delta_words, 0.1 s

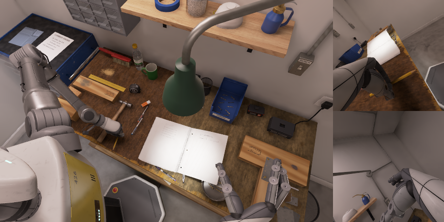R 163 439 89, 12 14 98, 94 -33 -7, 104, tips 9 -10 133, 25 112 135, 7 113 135, -11 113 131. L -333 1012 393, 2 100 -1, -98 2 20, 0, tips 18 -43 123, 19 -60 123, 7 -49 67, -11 -46 60. Camera 1055, -4 88 48, 100 5 0

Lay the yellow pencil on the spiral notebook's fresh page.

R right 0 tipaway 0 L right 1 tipaway 0t500492497i501507497m500500500r500501501
